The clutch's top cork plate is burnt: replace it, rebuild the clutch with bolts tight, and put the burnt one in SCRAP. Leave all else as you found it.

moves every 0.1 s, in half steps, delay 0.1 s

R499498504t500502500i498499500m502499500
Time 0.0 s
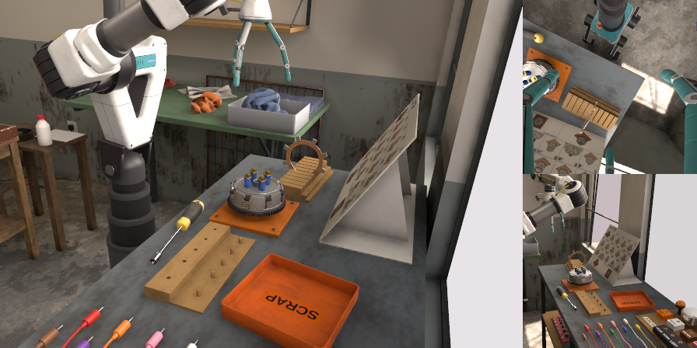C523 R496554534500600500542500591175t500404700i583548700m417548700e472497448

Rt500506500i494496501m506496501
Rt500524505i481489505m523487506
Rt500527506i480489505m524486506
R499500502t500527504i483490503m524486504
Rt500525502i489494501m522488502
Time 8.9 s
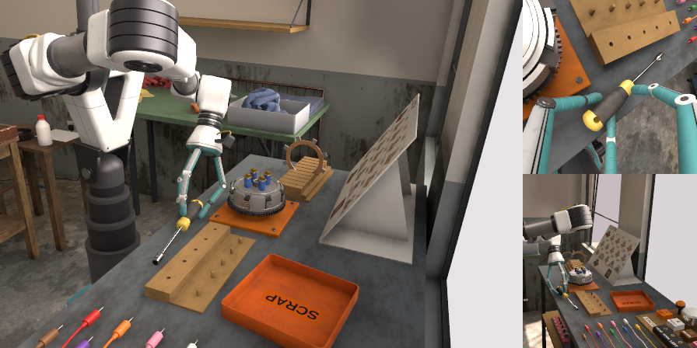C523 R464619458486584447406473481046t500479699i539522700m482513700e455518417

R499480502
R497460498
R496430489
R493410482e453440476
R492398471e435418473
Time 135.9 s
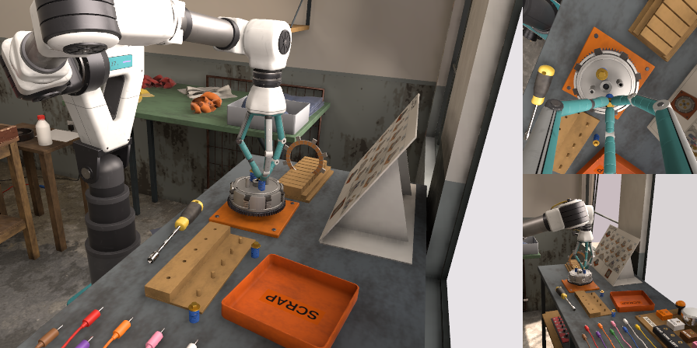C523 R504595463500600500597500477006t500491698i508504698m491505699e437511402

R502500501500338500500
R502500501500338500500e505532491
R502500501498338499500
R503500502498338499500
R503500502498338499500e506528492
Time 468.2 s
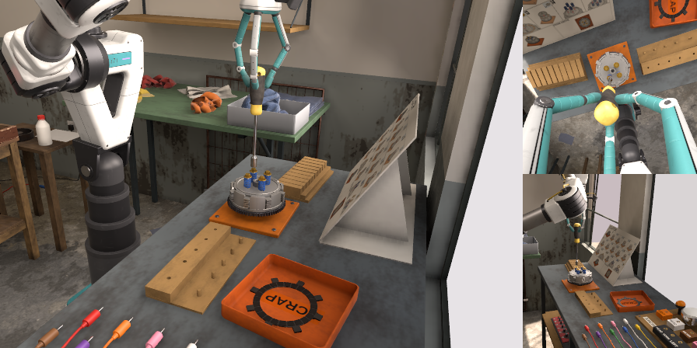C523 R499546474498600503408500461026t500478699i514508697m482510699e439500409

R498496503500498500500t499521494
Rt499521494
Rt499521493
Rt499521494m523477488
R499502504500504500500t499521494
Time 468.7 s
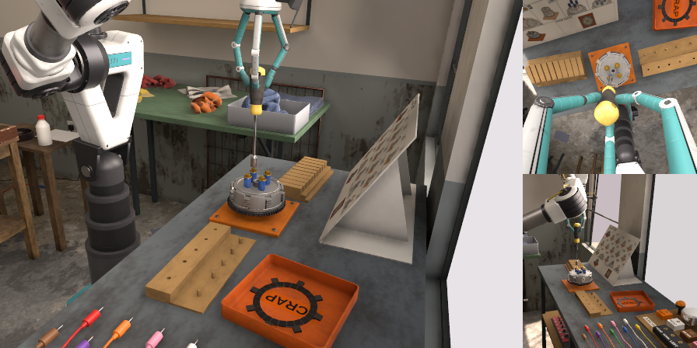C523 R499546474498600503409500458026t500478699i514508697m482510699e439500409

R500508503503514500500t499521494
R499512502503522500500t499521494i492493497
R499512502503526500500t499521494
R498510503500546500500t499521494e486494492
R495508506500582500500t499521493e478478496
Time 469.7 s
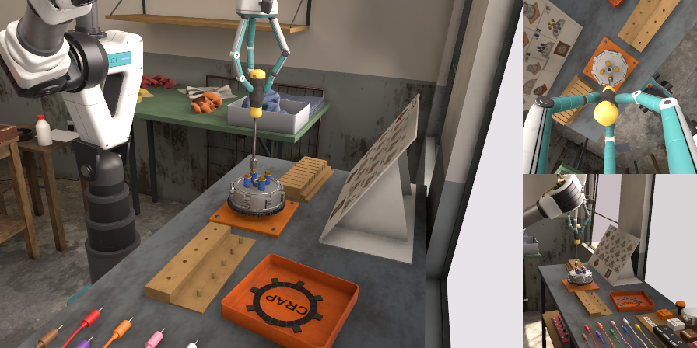C523 R498548474503600504407501537026t500478699i514507697m483510699e433493408

R498508509500630500500t499521494e475456519
R499508507502618501500t499521494e478458521
R499508507502612501500t499521494e480460523
R501508506502610501500t499521494e483462525
R501508506499610502500t499521494e485462529
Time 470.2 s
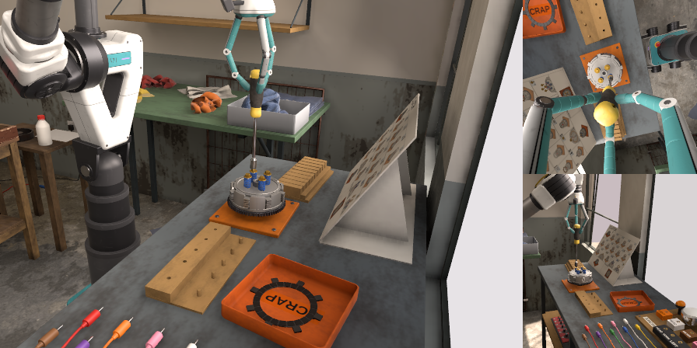C523 R498548475505600501470500595026t500478699i514507697m483510699e428483413

R502508507499610502500t499521494i492494497e487462530
R504508505500608500500t499521494e487462533
R504508505500608500500t499521494e486462535
R502508504500608500500t499521494e486462537
R503508502500610500500t499521494e488464541
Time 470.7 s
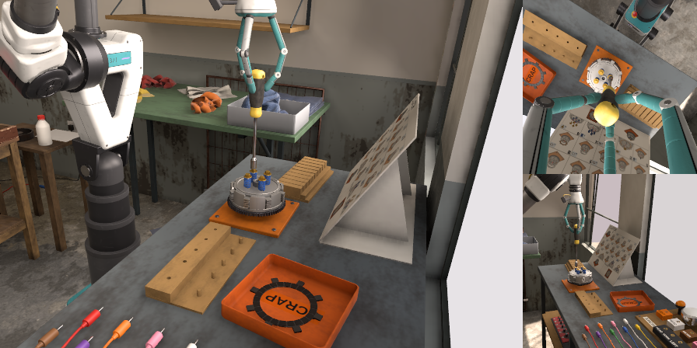C523 R499548476505600497543500590026t500478699i514507696m483510699e425475420

R505508504500610500500t499521494e490464543
R504508501500610500500t499521494m521476489e493472538
R503508502500610500500t499521494e502486524
R503508500500610500500t499521494e503494515
R503508500500610500500t499521494e508502506
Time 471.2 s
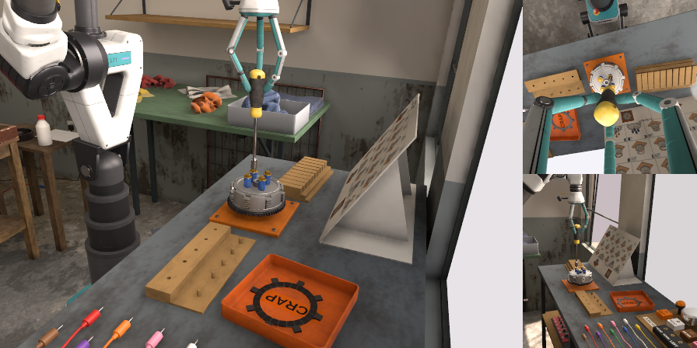C523 R499548476502600495593500537026t500478699i514507697m483510699e423468428

R503508500500608500500t499521494e511508499
R503508500500608500500t499521494e510506497
R503508500500608500500t499521494e509508495
R501506498500610500500t499521494e504502498
R500502500500610500500t499521494e502506494
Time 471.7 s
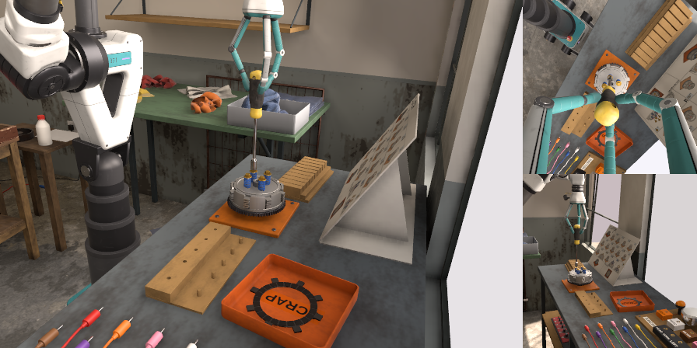C523 R500549475498600495593500464026t500478699i514507697m483510699e425468430

R498498499500610500500t499521494e501502496
R498498499498608499500t499521494e501508488
R500498497498608499500t499521494
R498500499498596499500t499521493e500508487
R497498500500576500500
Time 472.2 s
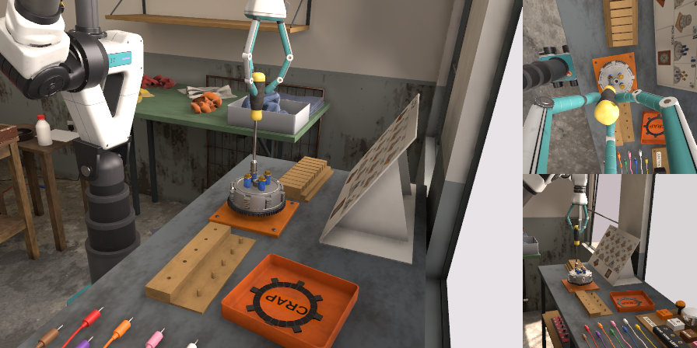C523 R500549474495600498543500410026t500477699i516506697m485511699e425469429

R497500500500556500500t499521493i488497496m518474489
R499498502500542500500
R499498504500486500500t499521493i486499496m515473489e502502497
hold
Rt499521493i484500496
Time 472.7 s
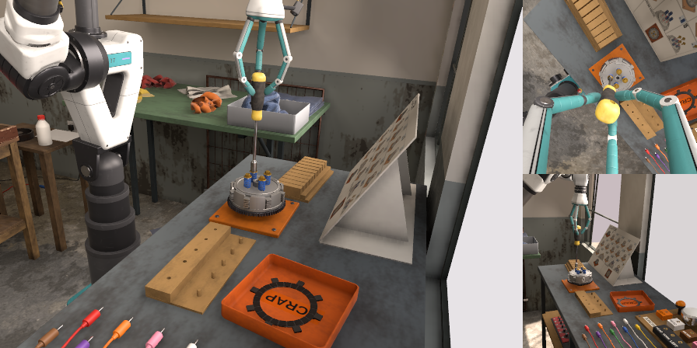C523 R500549474495600500507500400026t500477699i518505697m488512699e424468429

hold
hold
R499498504498478499500t499519495i489498497m516476491
R501498506498458499500t499517495i490499497m515477491
R499496504500458500500t499516496i491499498m514479492
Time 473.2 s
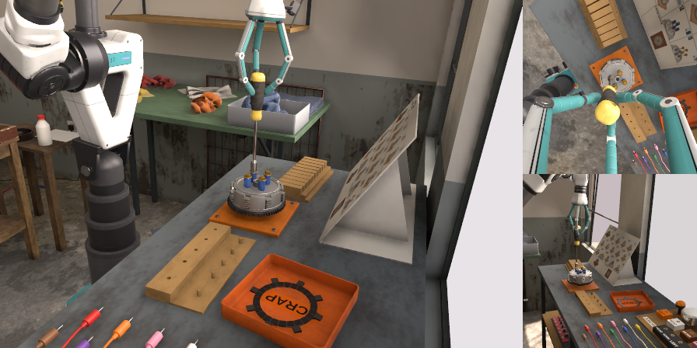C523 R500549474495600499521500402026t500478699i516507697m485511699e425469428

R499492504t499516496i493499498m515481492
R499484504t499515496i495498498m516482492
R499476504t499515496m516483493
R499474504t499514496i496498499m515483493
R498476503498496499500t499514496
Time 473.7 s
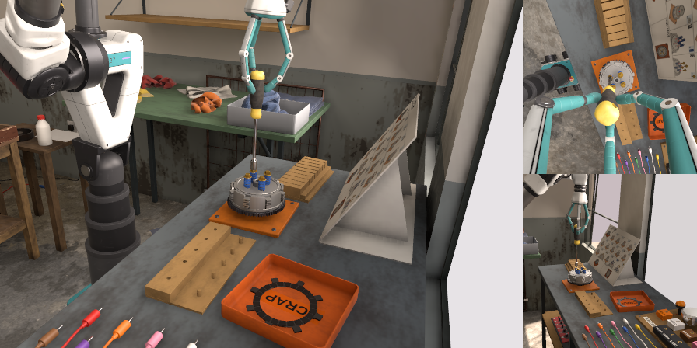C523 R500548474495600499539500408027t500478699i514509697m482510700e426471426

R490478500500478497500t499514496
R479478491499452494500t499514496e478508470
R461478475501416488500t499514496e459522435
R447480454504386485500e441542404
R435486430508366483500e425568374
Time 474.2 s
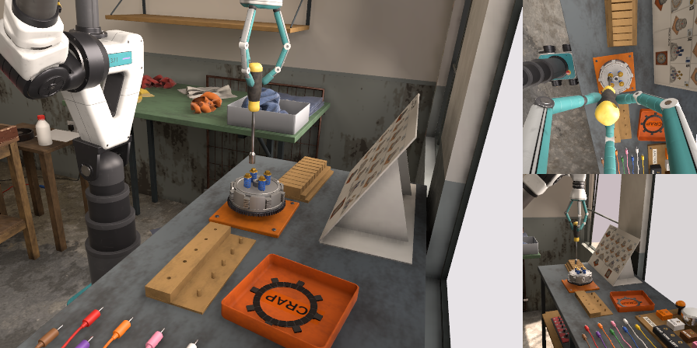C523 R498544473499600498557499418027t500478699i514509697m482510700e423471423

R433496407509360485500e418592364
R439506389513356487500e422612366
R449512382516356489500e434618383
R467518383518356493500e455614407
R483522388518356496500e483602434
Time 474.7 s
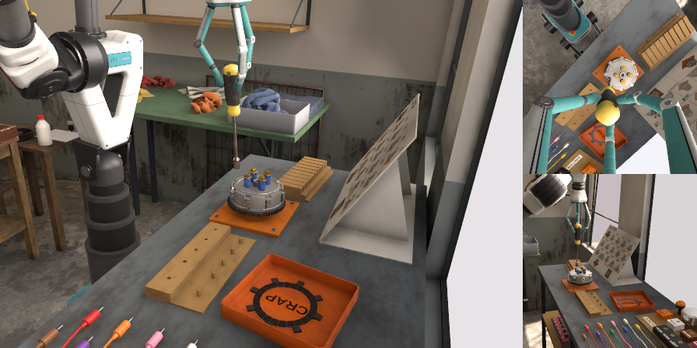C523 R486543455507599509600493499027t500478699i514509697m482510700e408489397

R499528400517354501500t499514496i496497498m515484493e516586459
R510532412518354503500e544574479
R520540432517354508500e571554499
R525546451516354512500e578516523
R525550474512354514500e583476546
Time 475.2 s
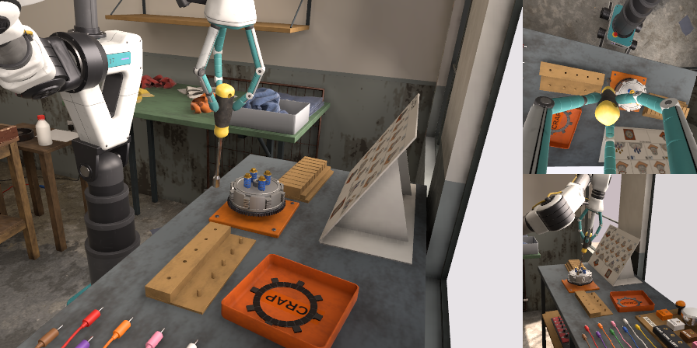C523 R485549435490597522555487582027t500478699i514508697m482510700e411506389

R519552495509354517500e578444566
R506552515507356518500e571426578
R492552529503356520500e555418583
R470554542498356519500e536418578
R446556550495354519500e516434561
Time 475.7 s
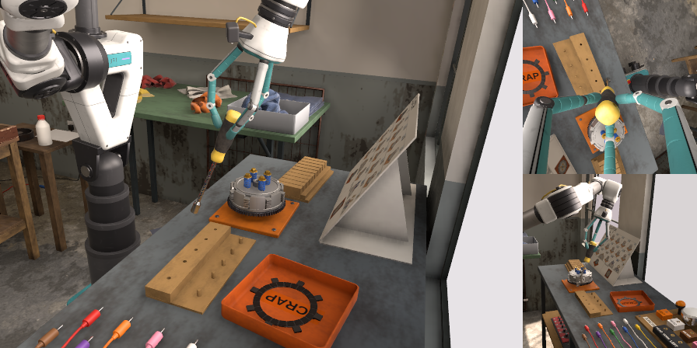C523 R486560432463593504462481591027t500478699i515508697m482510700e426496401

R417558552491354518500e490436545
R394560549489356517500e473452522
R374558542486364515500e456466499
R369558532487378510500e452488480
R398556517489414507500
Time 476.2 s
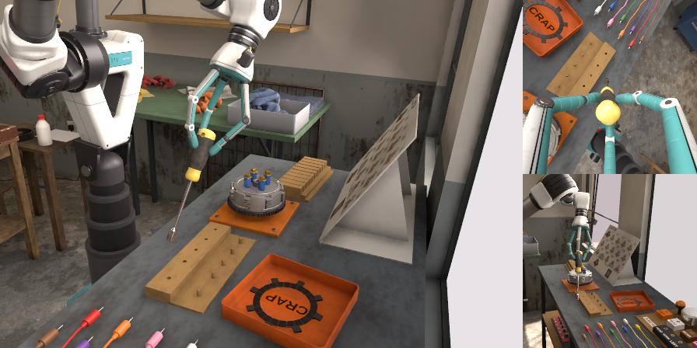C523 R471571438470587460405476519027t500478699i515508697m482510700e425483411

R440550506495452504500
R476540502
R494530501
hold
hold
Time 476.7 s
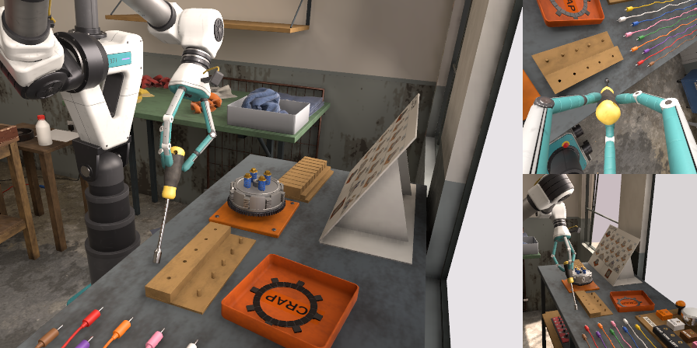C523 R459581439486584448405473483027t500478699i514508697m482510700e422485407

Rt499514496i497497499
hold
R499498504
hold
Rt500500501i505503500m501500500
Ri509505503
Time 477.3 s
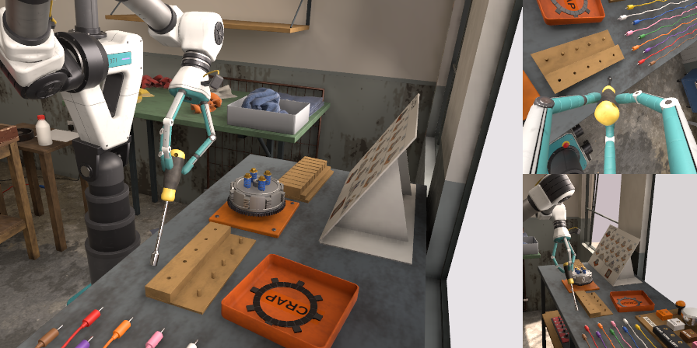C523 R459582439485584448405473484027t500478699i515508697m482510700e423485407

Ri508505502m500499500
Ri509505502
Ri507504501
Rt500501500i507504501
Ri506503500m500499500
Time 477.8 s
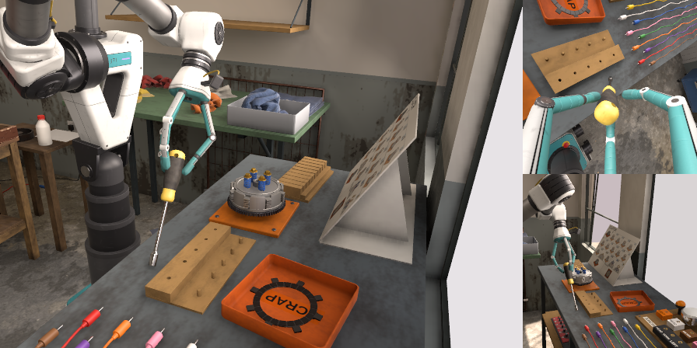C523 R459582439485584448405473484039t500476700i527515699m481512700e423485407

hold
hold
hold
R502508514
R506522528
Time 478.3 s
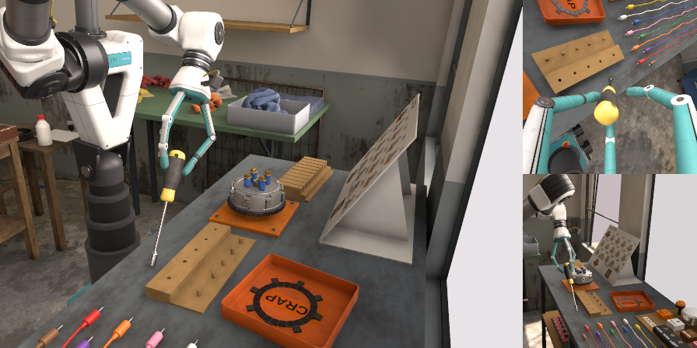C523 R459582439485584448405473484043t500476700i533518699m481512700e423485407

R512540547
R516556561
R517570566
R515578565
R512584557e575544543
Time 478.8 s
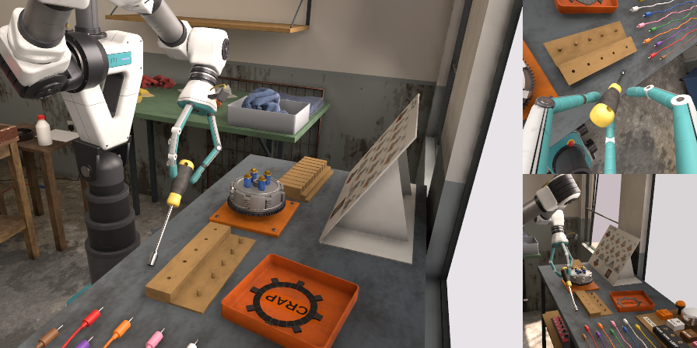C523 R462592448485584447405473484043t500476700i533518699m480512700e434488413

R511588551
R508588542
R507584533
R503574525
R501564516
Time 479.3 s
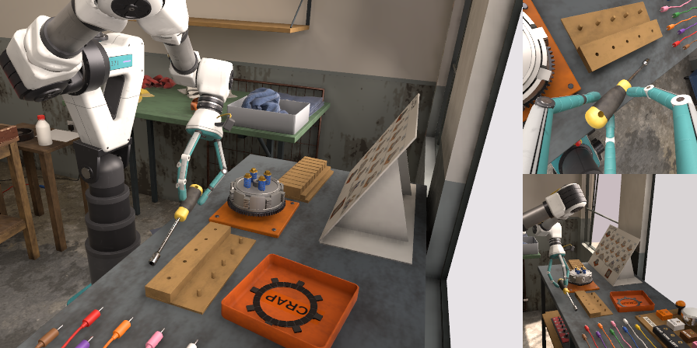C523 R464610457485584447405473484044t500476700i533518699m480512700e449498422

R500548510
R499534507e515522504
R501518506e508510503
hold
hold
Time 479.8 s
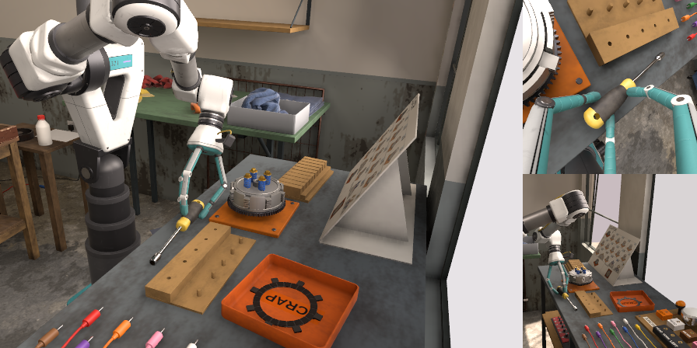C523 R464619459485584448405473484044t500476700i533518699m480512700e455505424

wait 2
R498498503
Rt500495500i508505501m495503500
hold
Rt500495499i507505500m495503500
Rt500495500i505504499m499501500
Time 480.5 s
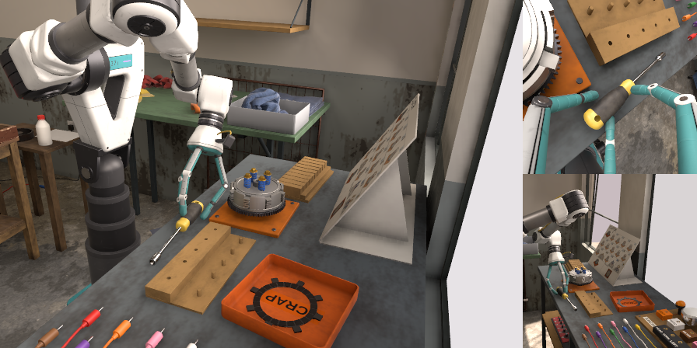C523 R464619459485584448405473484055t500472700i540522700m476515700e455505425

Rm501500500
Rm501499500
Rt500498501
hold
hold
Rt500498501
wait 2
Rt500498500
hold
Rt500498499
R501490506
R501476511t500498499
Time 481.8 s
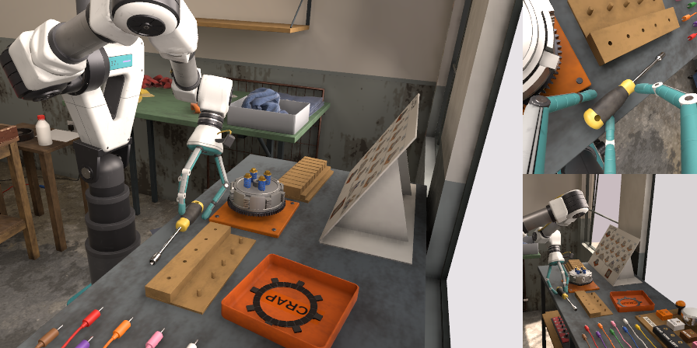C523 R464619459485584448405473484060t500469700i544526699m476514700e455504425

R504456521t500499500
R505440526t500502500
R506424528t500503500m499500499
R505412526t500503500e473448509
R504398521e462440506
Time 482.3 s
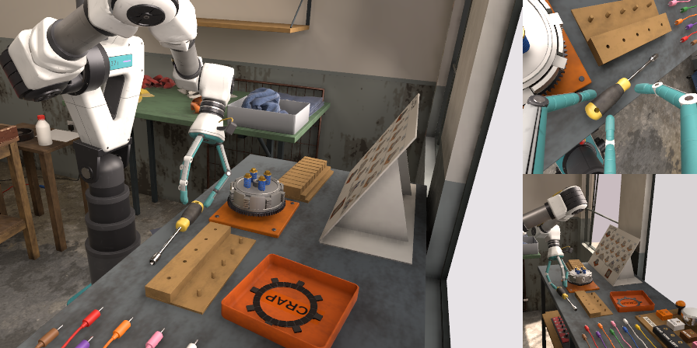C523 R465611462485584448405473484060t500469699i544526699m476514700e453500426

R502386517e455436503
R501378516e450438499
R500378513e450442499
R500394513e457454500
R500414510e466466499
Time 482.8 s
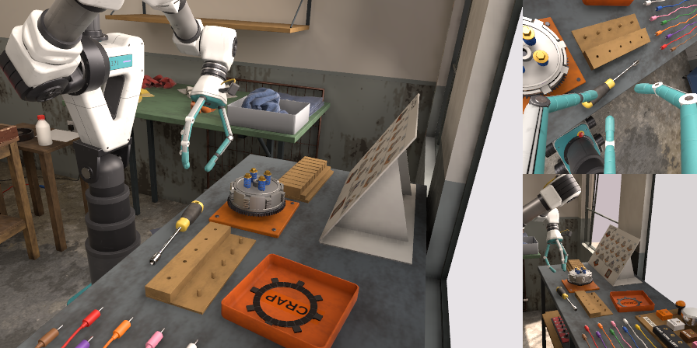C523 R466589465486584448405474483060t500471699i544526699m475514699e444487427

R499446507e478480498
hold
hold
hold
hold
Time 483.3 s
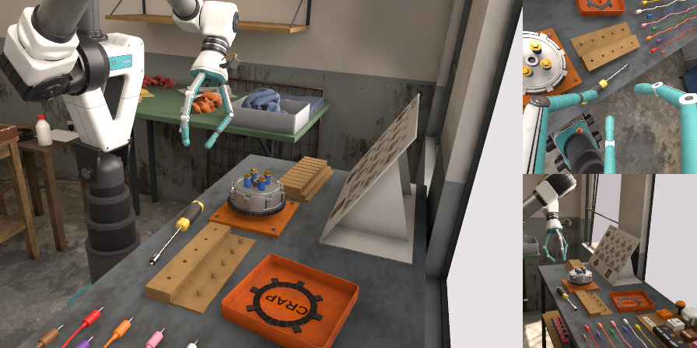C523 R466578466485584448405473484060t500471699i544526699m475514699e440482427

hold
hold
hold
hold
hold
